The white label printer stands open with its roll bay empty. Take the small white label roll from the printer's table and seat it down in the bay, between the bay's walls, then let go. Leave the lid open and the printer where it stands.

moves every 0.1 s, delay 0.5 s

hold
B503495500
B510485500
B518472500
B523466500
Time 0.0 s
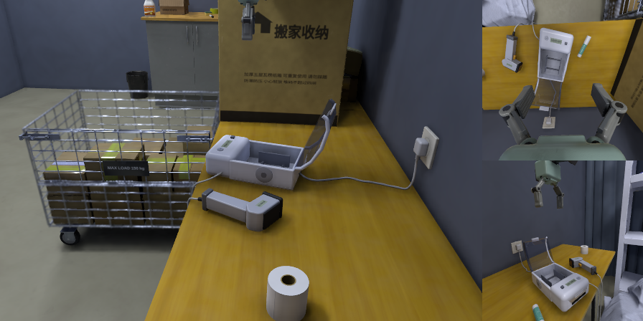C527 R504540506500600500507500600096e431504503

B521468500
B514479500
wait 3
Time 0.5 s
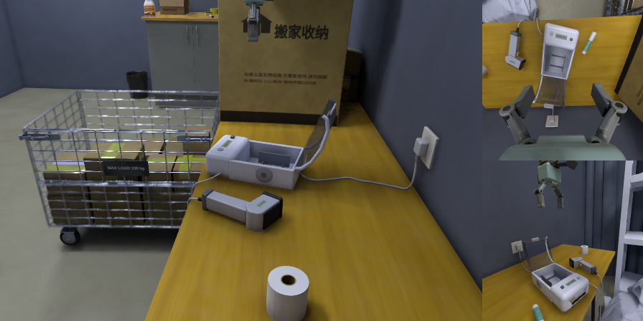C527 R510540496500600500507500600096e437504492

hold
hold
hold
R499500484498503497500
R499500467497507494500
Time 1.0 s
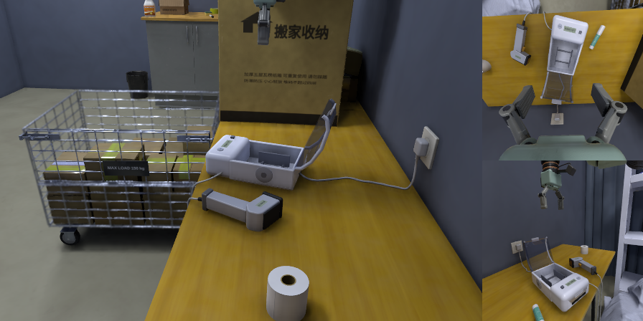C527 R514540490500600500507500600096e441504487

R498500454495509491500
R498500449494510490500
R497501446494511489500
R497500444494511489500
R497500445494511489500
R498500446493511489500
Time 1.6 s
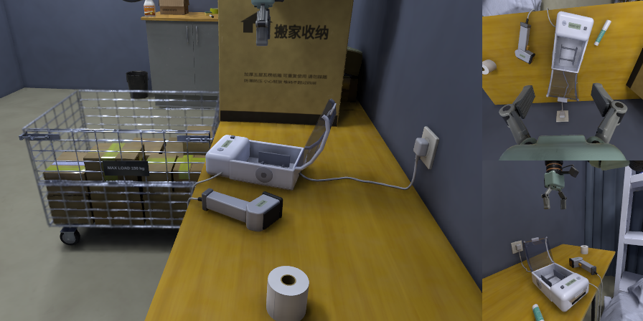C527 R514540481506600497514502599096e437508483

R497500445493511489500
R497500445493511489500
R498499446494510489500
R497500446494510489500
R497500445493511489500
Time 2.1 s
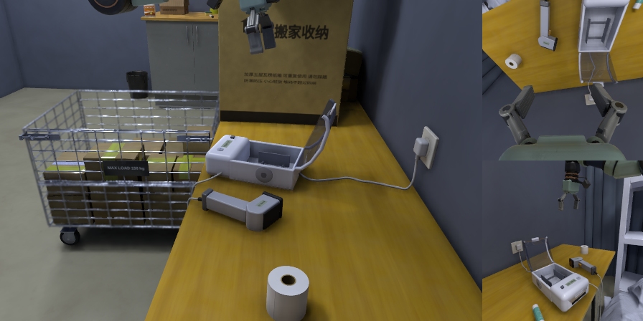C527 R513540451524596484535507594096e428513474

R497499445493512489500
R497499445493511489500
R497499444493511489500
R497499447494511489500
R498499449494510490500
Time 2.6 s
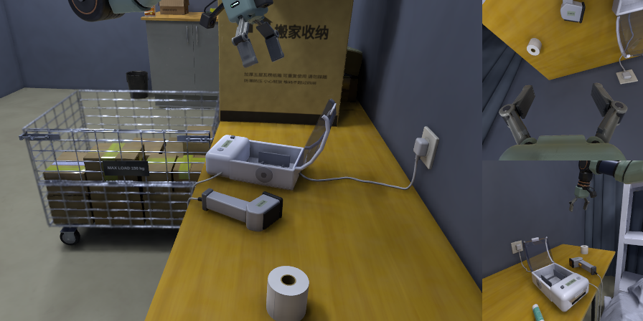C527 R512540421538587468554507584096e422515467

R498500460495508492500
R498499471496506494500
R499499485498503496500
hold
hold
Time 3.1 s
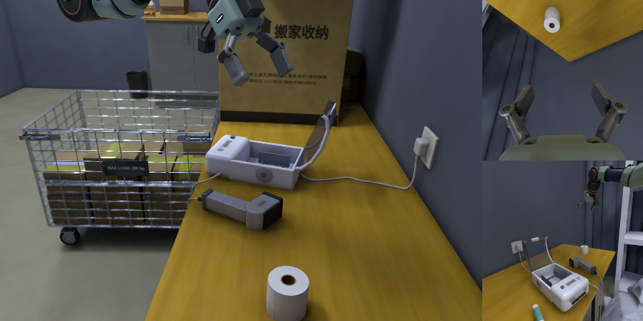C527 R511540392546574451571503570096e421513459

hold
R500501500
R500503500
R500506500e500506500
R500510500e501511500
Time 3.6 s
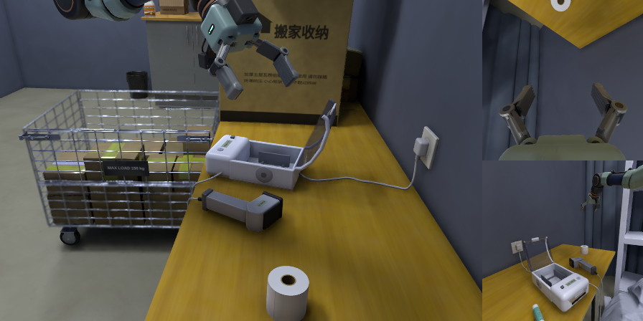C527 R510540381548568445576500565096e421513457

R500514500e501515500
R500517500e500518500
R500521500e500520501
R500524500e500520501
R500523500e500520501
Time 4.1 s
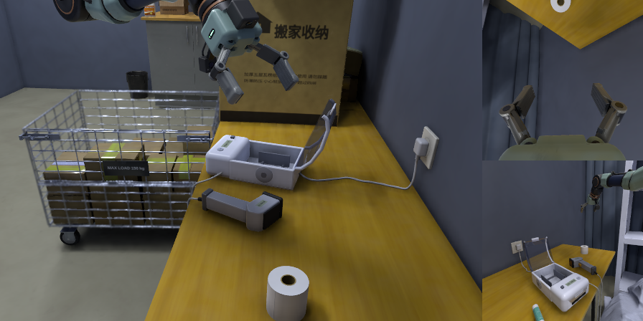C527 R510542381548568445576500565096e421515457

R500522500e500520501
R500522500e500521501
R500520500e500521500
R500520500e500521500
R500519500e501520500
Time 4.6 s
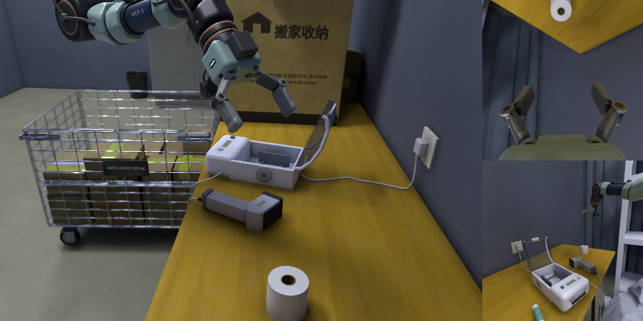C527 R510554381548568445576500565096e421525457

R500520500e500520500
R500520500e500520500
R500519500e500520500
R500520500e500520500
R500521500e500520500
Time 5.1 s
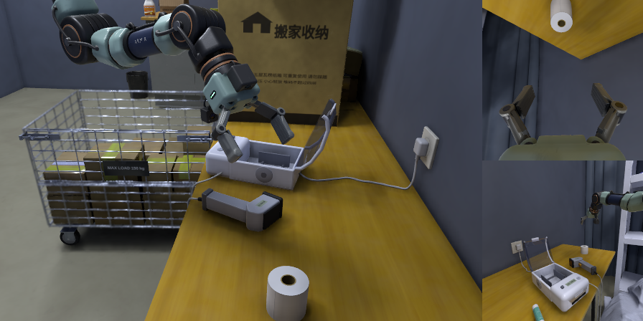C527 R510565381548568445576500565096e421537457

R500519500e500520500
R500520500e500521500
R500520500e500521500
R500521500e500521501
R500521500e500521500
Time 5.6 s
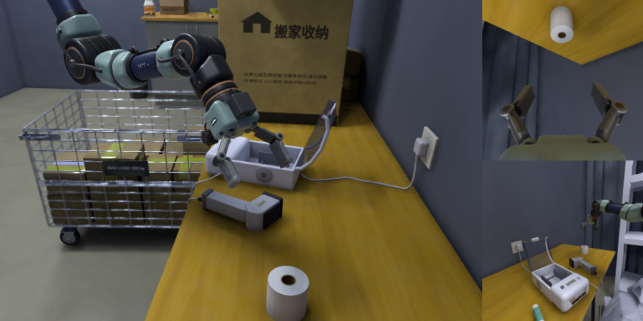C527 R510577381548568445576500565096e421548457

R500521500e500520501
R500520500e500520500
R500519500e501520500
R500519500e500520500
R500520500e500521500
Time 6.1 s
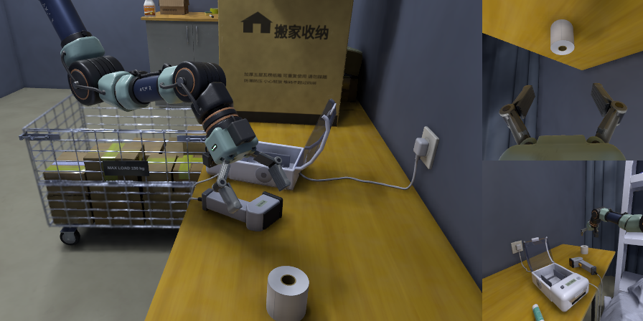C527 R510588381548568445576500565096e421559457

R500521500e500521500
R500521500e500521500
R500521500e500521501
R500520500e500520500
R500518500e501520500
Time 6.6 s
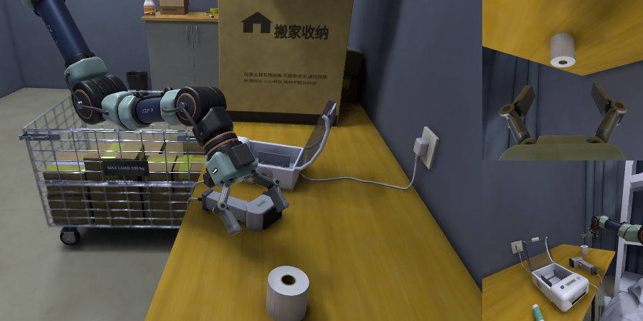C527 R510599381548568445576500565096e421570457

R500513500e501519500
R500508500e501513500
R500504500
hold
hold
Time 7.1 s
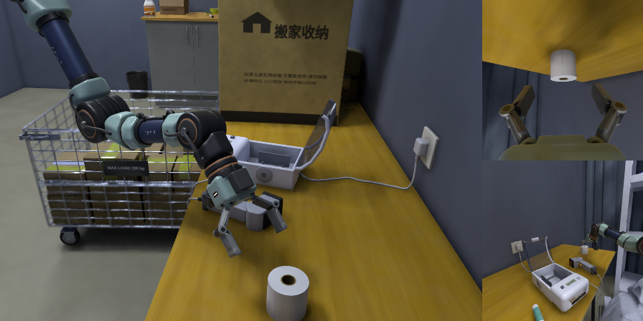C527 R510610381548568445576500565096e421582457

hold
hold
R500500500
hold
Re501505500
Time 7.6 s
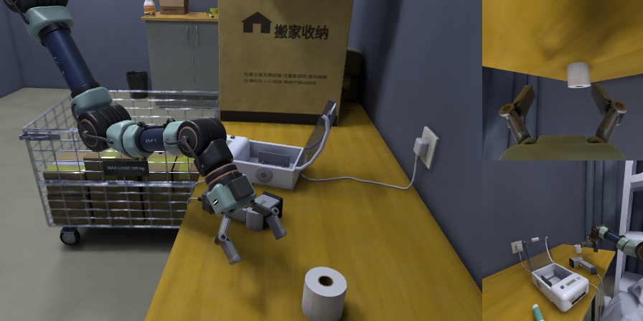C527 R510612381548568445576500565096e421585457

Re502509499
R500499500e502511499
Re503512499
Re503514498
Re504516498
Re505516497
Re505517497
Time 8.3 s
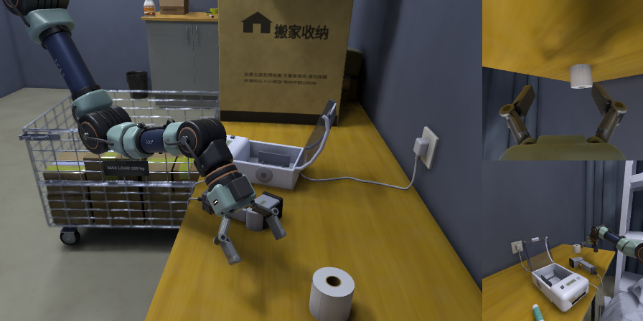C527 R510612381548568445576500565096e421588456

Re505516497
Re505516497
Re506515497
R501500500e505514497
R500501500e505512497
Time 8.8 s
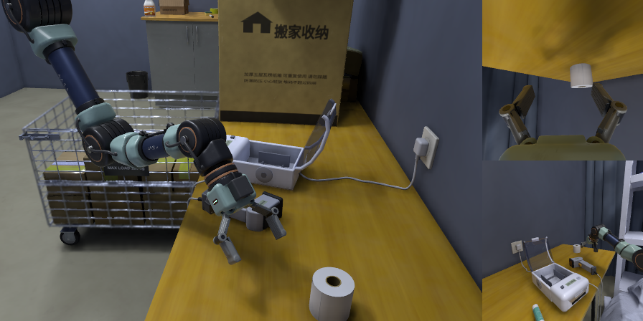C527 R510612381548568445576500565096e423597455

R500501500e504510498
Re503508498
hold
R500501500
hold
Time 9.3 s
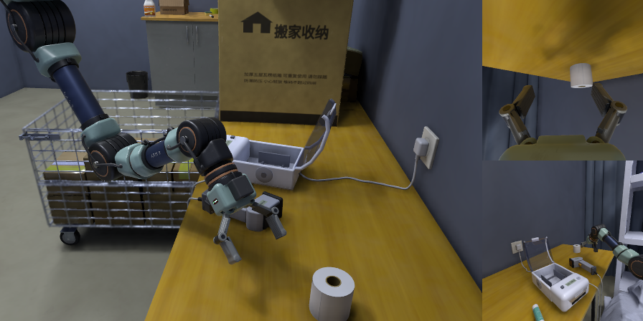C527 R510612381548568445576500565096e426605453

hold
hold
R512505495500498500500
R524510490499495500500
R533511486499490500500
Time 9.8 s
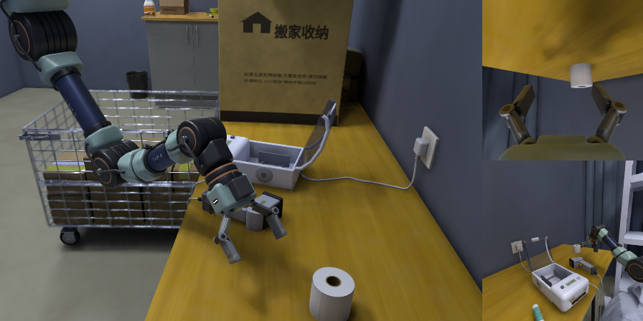C527 R510612381548568445576500565096e427607452

R538514485500486500500
R537514483500488500500
R536514483500490499500
R531512485
R526511486500498499492
R520508489
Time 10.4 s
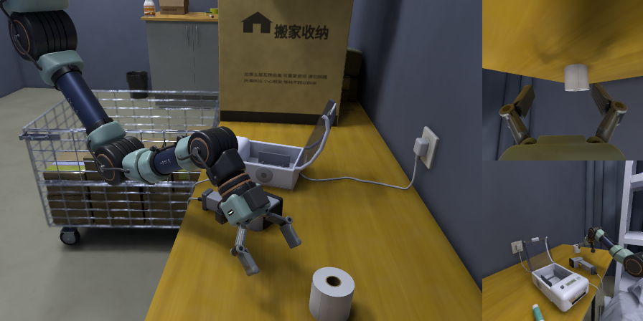C527 R522616377553568450569500573096e433600447

R514507491
R507504495
hold
hold
R500500500500500500460
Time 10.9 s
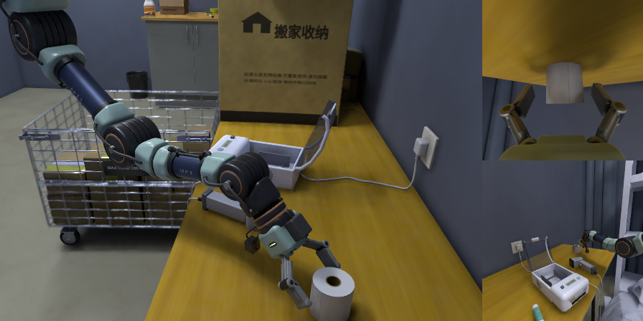C527 R539624369559568456560500580091e444581439

R500500500499500500460
R500500500500500500460
R499500500500500501460
R500499499500500500460
R501500500500500500490
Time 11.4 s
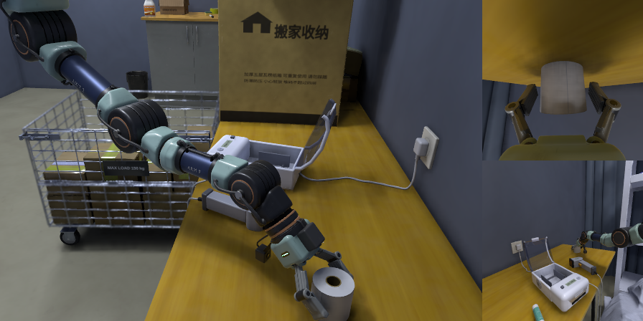C527 R542625367559568456560500580088e446576437

R500500500500500500490
R500499500500500500490
hold
hold
hold
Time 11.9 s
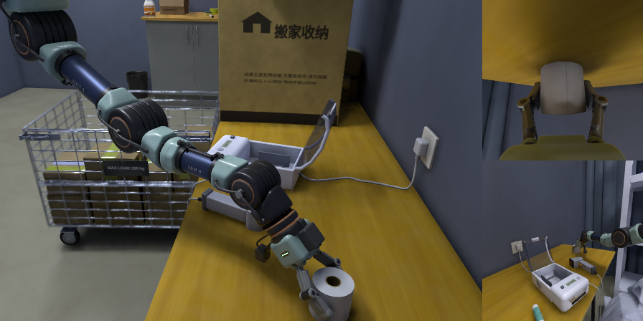C527 R542625367559568456560500580067e446576437

hold
R500487503
R499473508502501500500
R497466519507503501500
R496465530511506501500
R495468540515508500500
R495475545517508499500
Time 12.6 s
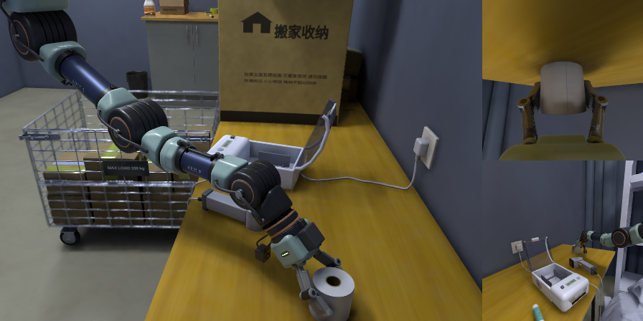C527 R542624367559568456560500580067e446578438

R494480547517508497500
R494483550517508496500
R494486551518508496500
R494489551518507496500
R494491549518506497500
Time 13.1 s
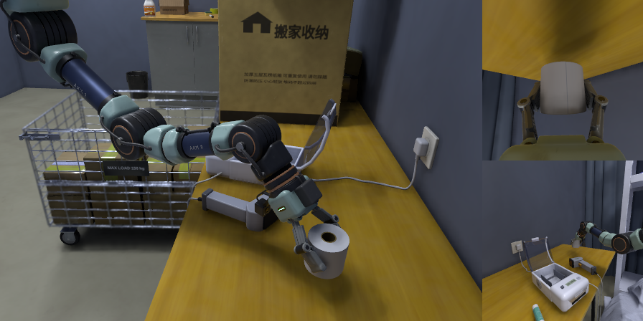C527 R539607382555576464567486573067e445584444

R494492547519505498500
R495493546520505499500
R495494544519504501500
R494496543519504502500
R494497541519504503500
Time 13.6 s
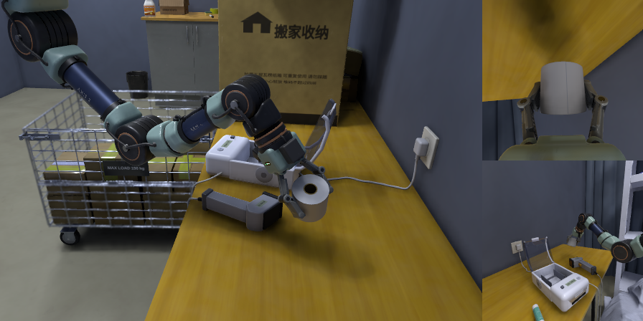C527 R535599409556580481574461554067e444592452

R495497540519504505500
R495496539519504506500
R495496538519504506500
R494498538519504506500
R495499538518505507500
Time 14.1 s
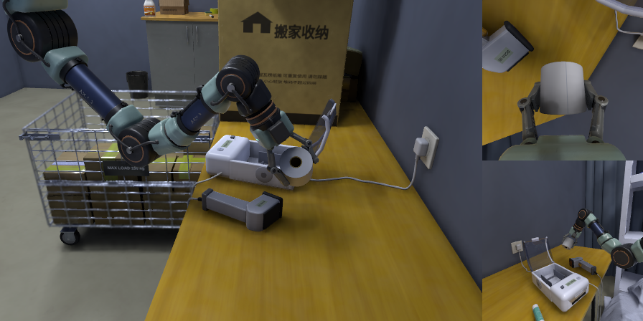C527 R531596433555584504579447530067e444594456

R495499538518505507500
R495498538518505507500
R494499539517506507500
R494501540517506507500
R494503541518506506500
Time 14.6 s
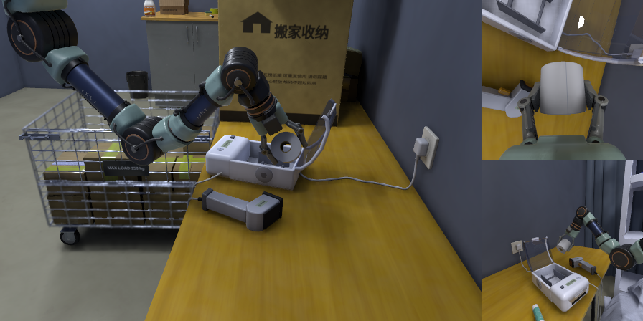C527 R527595453547584528586450506067e445594459

R494506542516506505500
R494511539513505503500
R496517530508503501500
R498520516504501501500
R500516505
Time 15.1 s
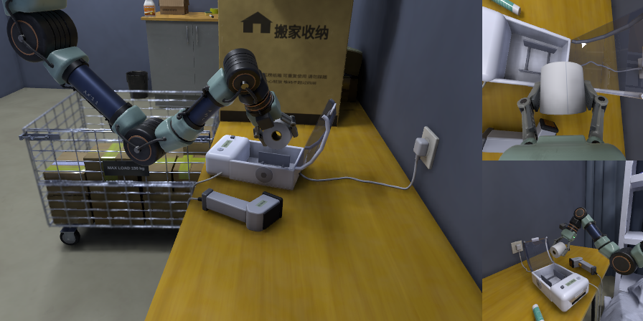C527 R524595474540577549592464482067e443598465

R500511501
hold
hold
hold
R501508501501500503500
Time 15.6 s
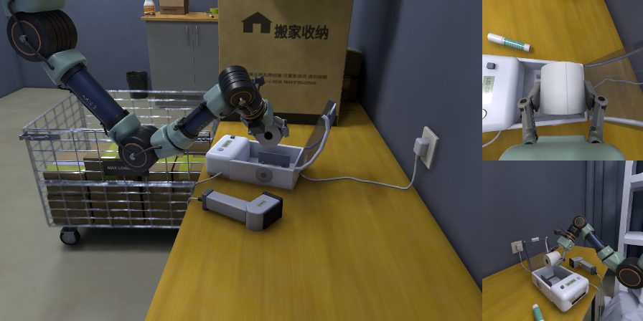C527 R521603489540571559592473471067e437605470

R501518502503500507500
R501524502504501509500
R500527501503501510500
R499527501503500511500
R499524500503500510500
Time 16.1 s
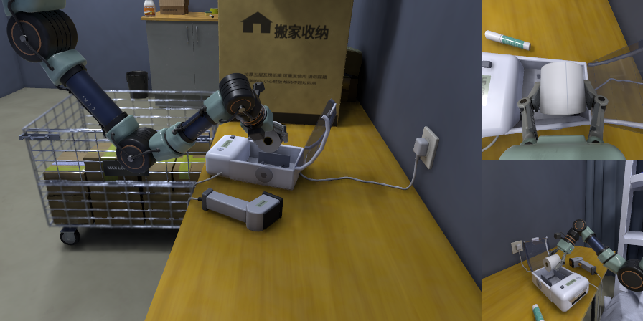C527 R521605490539571559592473471067e436606471

R500518499502500507500
R499513500502500505500
R500507500501500503500
hold
hold
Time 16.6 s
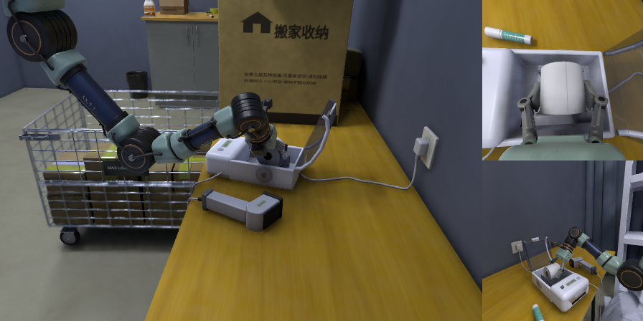C527 R522619491526573563595493469067e438605470

hold
R499503500499501500517
hold
R500501500500500500500
hold
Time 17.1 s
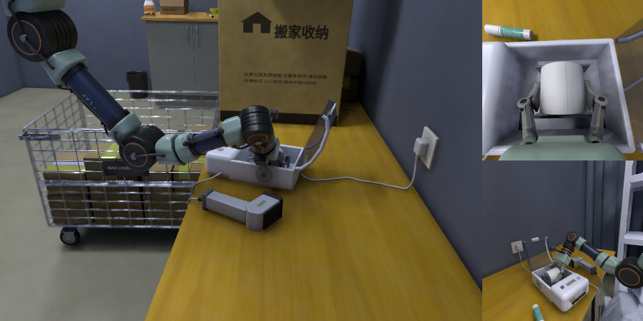C527 R522623490521573565595500470067e438604470

hold
hold
R500496500499500499500
R500490499498500497500
R499479496497500493500
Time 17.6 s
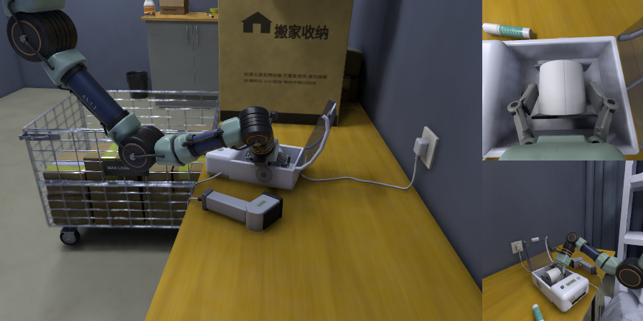C527 R522624490521573565595500469084e438604470

R498467492496500488500
R497459488495500485512
R496454486495500484500
R497458487496499486500
R497466488496499488500
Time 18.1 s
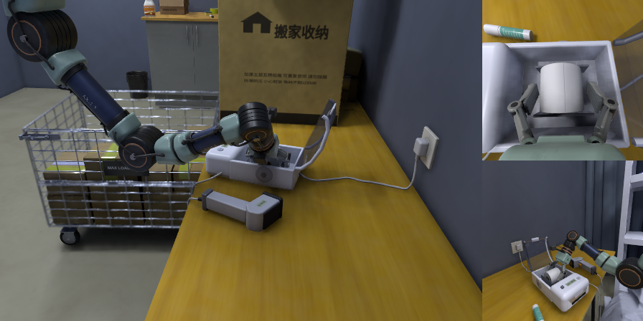C527 R521619490526573563595493469084e438605470

R498479492497500493500
R499491497499500497500
hold
hold
hold
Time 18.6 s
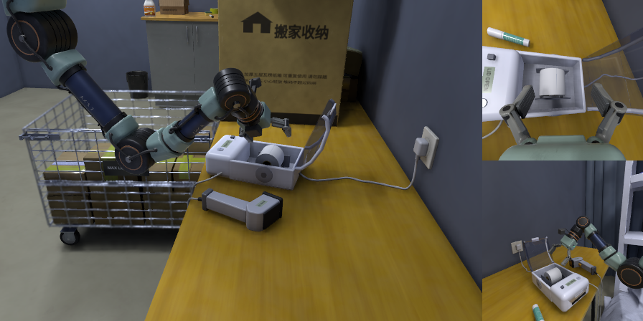C527 R520597483545569557589466471096e437605467

hold
hold
hold
hold
hold
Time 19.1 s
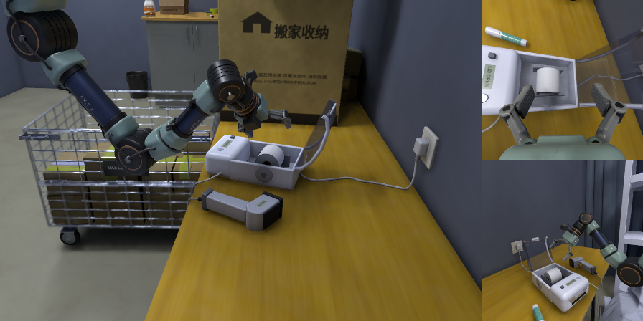C527 R519595482547568556588463471096e437605467

hold
hold
hold
hold
hold
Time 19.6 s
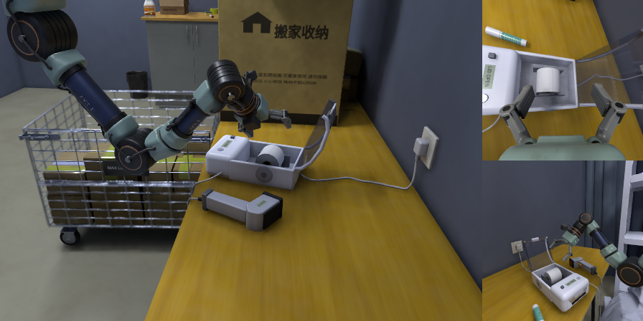C527 R519595482547568556588463471096e437605467

done
